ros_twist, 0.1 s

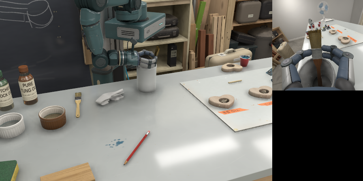R 266 -208 144, 78 62 -9, 60 -78 -16, 21, tips 0 -20 108, 10 15 110, -10 16 108. Camera 677 -1172 548, -41 78 -47, 89 45 -2

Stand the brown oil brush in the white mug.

twist: {linear: {x: 0.000, y: 0.000, z: 0.000}, angular: {x: 0.00, y: 0.00, z: 0.00}}
gripper: {position: 0.006}
thumb: {thumb_x: 0.000, thumb_y: 0.000, thumb_z: 0.000}
index: {index_x: 0.000, index_y: 0.000, index_z: 0.000}
middle: {middle_x: 0.000, middle_y: 0.000, middle_z: 0.000}
